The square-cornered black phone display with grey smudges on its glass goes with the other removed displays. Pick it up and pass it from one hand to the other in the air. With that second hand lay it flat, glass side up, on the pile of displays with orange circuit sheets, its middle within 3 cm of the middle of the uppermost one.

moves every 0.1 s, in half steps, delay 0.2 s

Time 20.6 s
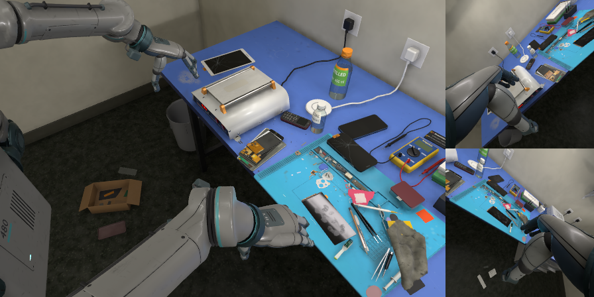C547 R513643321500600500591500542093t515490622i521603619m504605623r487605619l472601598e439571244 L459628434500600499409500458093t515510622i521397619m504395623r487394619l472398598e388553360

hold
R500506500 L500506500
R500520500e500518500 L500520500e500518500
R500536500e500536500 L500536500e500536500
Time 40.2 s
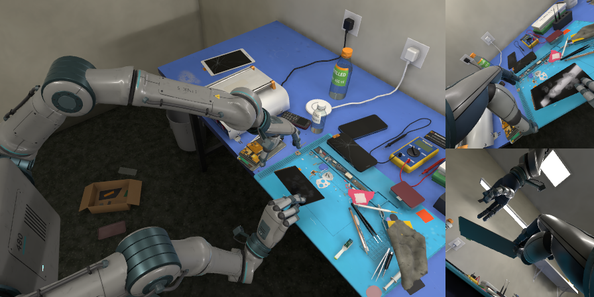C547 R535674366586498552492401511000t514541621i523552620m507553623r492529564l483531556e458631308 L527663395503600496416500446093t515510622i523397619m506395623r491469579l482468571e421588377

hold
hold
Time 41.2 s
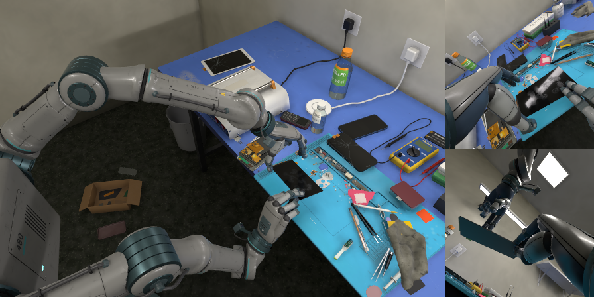C547 R534673367584498554491401510000t514541621i523552620m507553623r492529564l483531556e458631308 L532671393505598479410495457089t515504622i523401621m506400623r491469579l482468571e424596389

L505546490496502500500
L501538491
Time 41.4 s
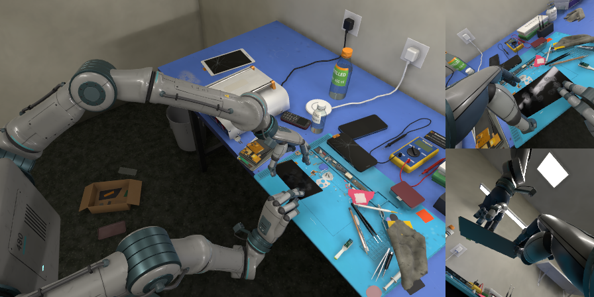C547 R534673367584498554491401510000t514541621i523552620m507553623r492529564l483531556e458631308 L534674392505596474409494459088t515504622i523402621m506400623r491469579l482468571e425599391

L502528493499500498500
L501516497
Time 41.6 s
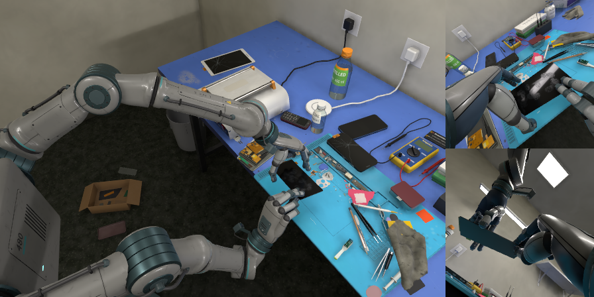C547 R535673367584498554491401509000t514541621i523552620m507553623r492529564l483531556e458631308 L534680391505596474409493460088t515504622i523402621m506400623r491469579l482468571e427602391

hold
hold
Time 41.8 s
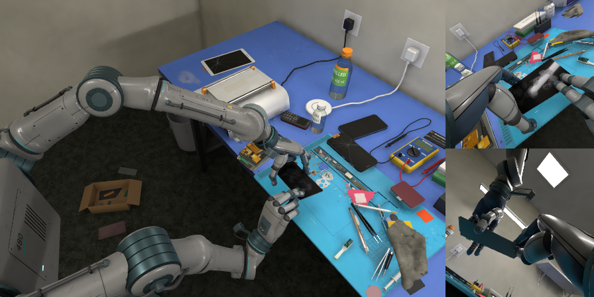C547 R535673367584498554491401509000t514541621i523552620m507553623r492529564l483531556e458631308 L534682390505596473409494460088t515504622i523402621m506400623r491469579l482468571e427603391

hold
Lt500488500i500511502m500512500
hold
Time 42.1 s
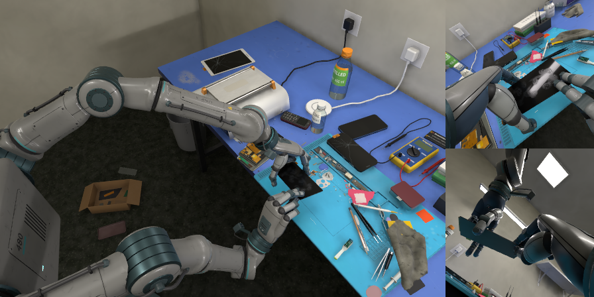C547 R534673367584498554491401509000t514541621i523552620m507553623r492529564l483531556e458631308 L534682390506596474409494460088t515504622i523402621m506400623r491469579l482468571e428603391

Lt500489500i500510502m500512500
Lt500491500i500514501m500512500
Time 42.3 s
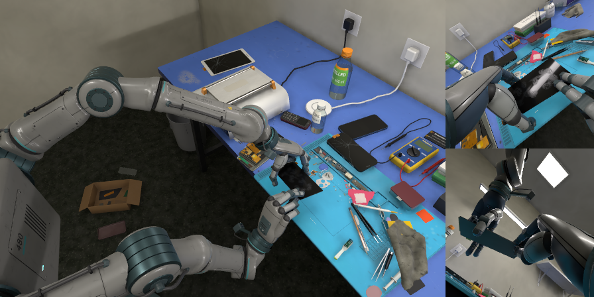C547 R534673367584498554491401509000t514541621i523552620m507553623r492529564l483531556e458631308 L534682390506596474409494460071t515496622i523410622m506410623r491469579l482468571e428603391

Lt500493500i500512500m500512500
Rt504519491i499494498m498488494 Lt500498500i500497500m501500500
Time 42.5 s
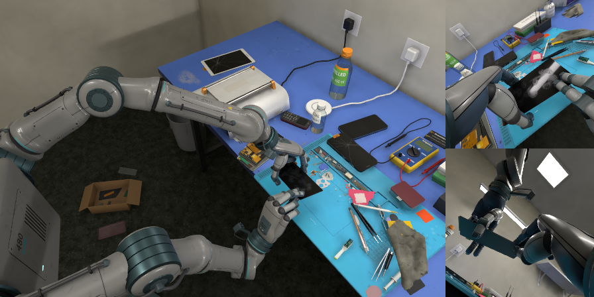C547 R534673367584498554491401509000t514541621i523552620m507553623r492529564l483531556e458631308 L534682390506596474409494460064t515492622i523413623m506414623r491469579l482468571e428603391

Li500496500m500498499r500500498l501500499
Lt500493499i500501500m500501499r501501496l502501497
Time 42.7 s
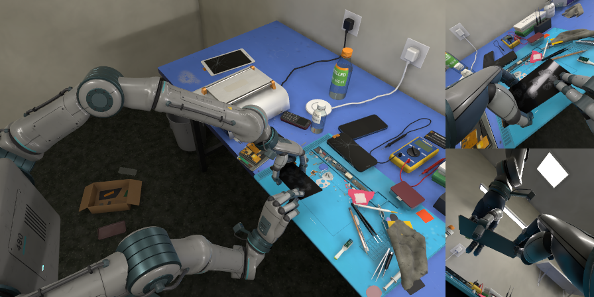C547 R534673367584498554491401509000t514541621i523552620m505553623r492529564l483531556e458631308 L534682390506596474409494460056t515490622i524417623m506421623r491469579l482468571e428603391

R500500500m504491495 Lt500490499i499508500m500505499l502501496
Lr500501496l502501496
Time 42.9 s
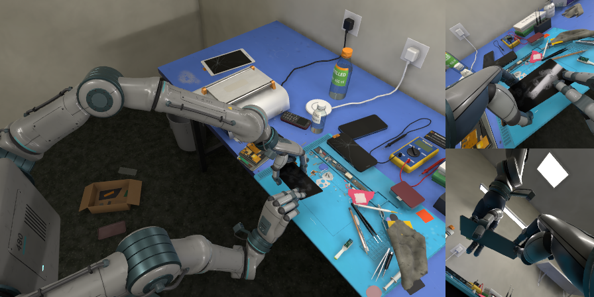C547 R534673367584498554491401510000t513541621i523552620m501552623r492529564l483531556e458631308 L534682390506596474409494460058t515489622i524413623m506419622r491469577l482468569e428603391

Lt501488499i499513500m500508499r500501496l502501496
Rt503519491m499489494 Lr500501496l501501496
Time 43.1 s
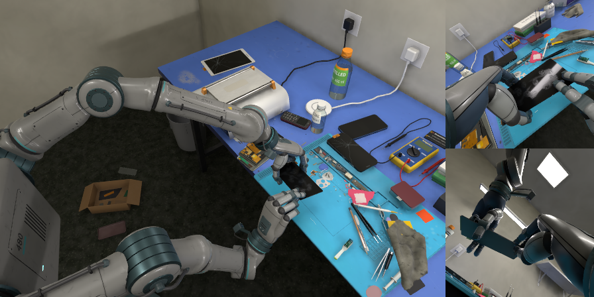C547 R534673367584498554491401510000t514541621i523552620m506553623r492529564l483531556e458631308 L534682390506596474409494460053t515486621i523415623m506423622r492470575l483469566e428603391

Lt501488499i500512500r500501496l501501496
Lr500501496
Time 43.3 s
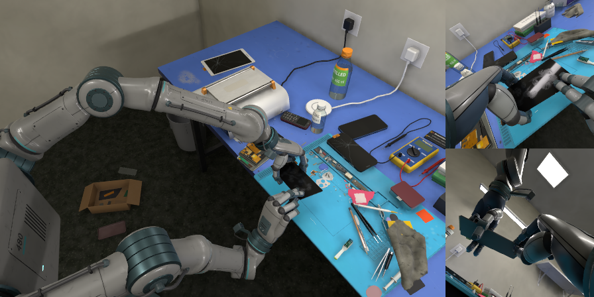C547 R534673367584498554491401509000t515541621i523552620m507553623r492529564l483531556e458631308 L534682390506596474409494460050t515486622i523416623m506427622r492470573l484470564e428603391

Li499511500r500501496l500500498
Rt501510496i500497499m500494497 Lr500501496l500499498
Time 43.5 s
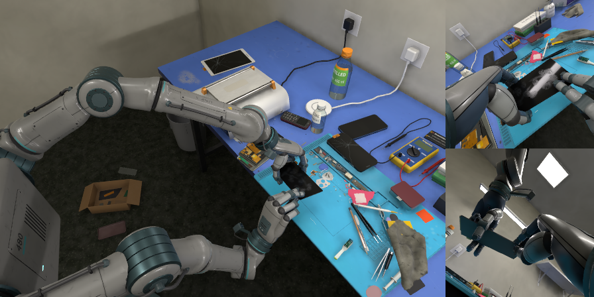C547 R534673367584498554491401509000t514541621i523552620m505553623r492529564l483531556e458631308 L534682390506596473409494459050t515486622i524416623m506427622r492471570l484471561e428603391

R497500499t501500500i501500500m501500500r501500500
R490500495t500498500i500502501m500502500r500500499 Lr500500496l500499498
R477500489t500496500i500504501m500504500r499500500e500486500 L499500503500498500500
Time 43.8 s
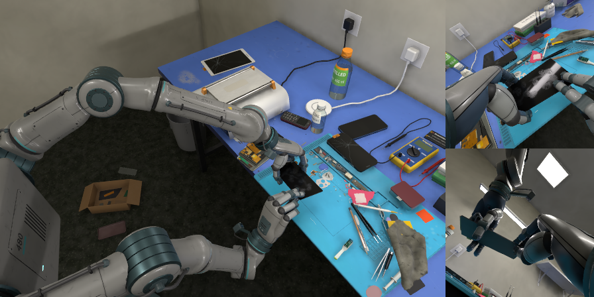C547 R534673367584498554491401509000t514540621i524553621m505553623r493529564l483531556e458631308 L534682390506596474409494460050t515486622i524416623m506427622r492472568l483470559e428603391

R462500478t500490500i500511502m499512500r499500503l500500502e502478495 L495498510501492502500
R454498468t500478500i500523502m500521500r499501507l500500508e503470490 L490498519504484505500t502487498r500500497l500500499
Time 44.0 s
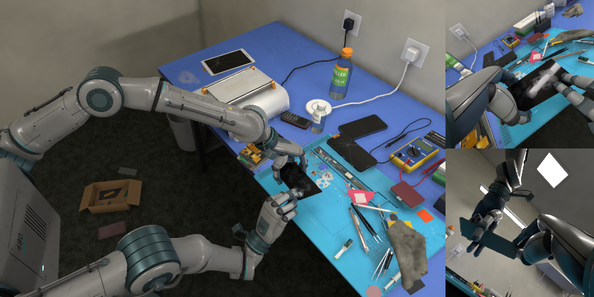C547 R533673367584498554491401509001t514538622i523554621m505555623r493529564l483531556e458630309 L534682390506596473409494460050t514486622i524416623m506427622r492472567l483470558e428603391

R457498452t500474500i499522501m500523500r500501505l500500506e506472483 L487500528507476506500
R471500434t501482500i500519500m501519500r499502509l500501508e509478478 L484500536507468506500
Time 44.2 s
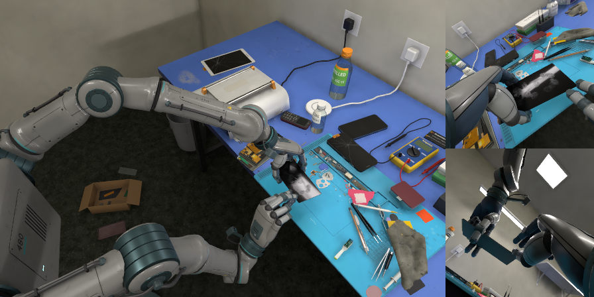C547 R527673363584498554491401510022t514529622i524565623m505566623r492529567l483531559e458626308 L533682392506597475411493454049t515486622i524416623m506427622r492472566l483469557e427602389

R486502422i500511499 L483500540507466508500
R495500417l500501504 L484498542507464508500
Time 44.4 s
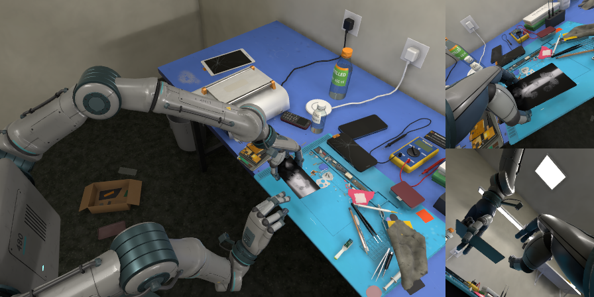C547 R523673356584498554492401510052t515513622i523579623m505580623r492530572l483531563e459623305 L531682396506597477417492444049t515485622i524415623m506427622r492472564l483469556e427600386

R497500429t500499500r500501503l500501502e510494475 L481502541507464508500
R499500451l500501502e515494460 L481500541509466507500
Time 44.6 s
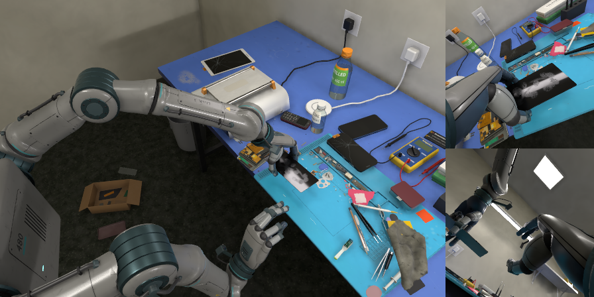C547 R522673347584498554492401510059t515511622i523585623m506585623r491531576l482532567e459621304 L529682401506598481426491433049t515485622i524415623m506427622r492472564l483469556e428600382

R500500470l500501502e515502465 L483500540509466507500t502489499r500499498
R500500487l500500503 L483500540507466508500
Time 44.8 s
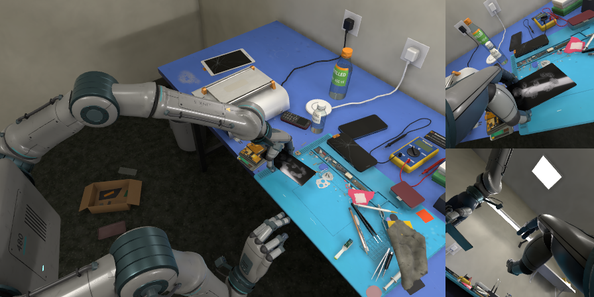C547 R522673341584498554491401510059t515511622i523585623m506585623r491531578l482532568e461620300 L527682405506599484435492424049t515485622i524415623m506427622r492472564l483469556e428600379

L482502543507464508500
L481502546507464508500
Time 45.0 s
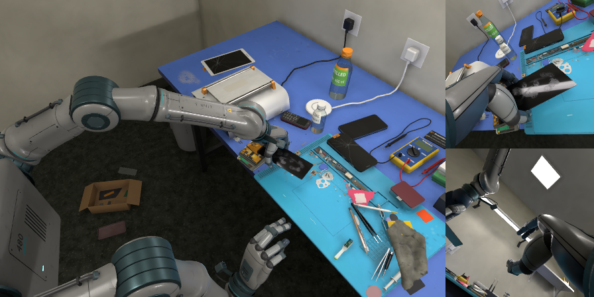C547 R522673340584498554491401509059t515511622i523585623m506585623r491532578l482533569e462620298 L525682409505599487446492416049t515485622i524415623m506427622r492471564l483469556e429601377

L481502546507466508500
L479504548507466508500
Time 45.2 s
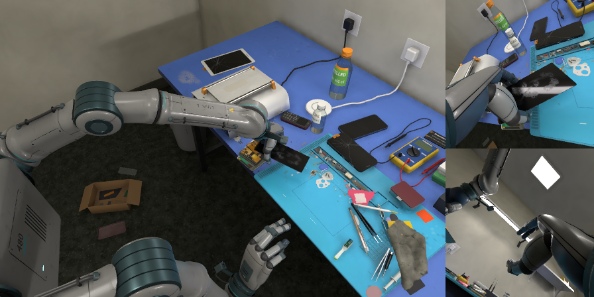C547 R522673340584498554491401510059t515511622i523585623m506585623r491532579l482532570e462620298 L523682415504599490458493410049t515485622i524415623m506427622r492471563l483469556e430604376

L480504550509466507500
L479504548507466508500
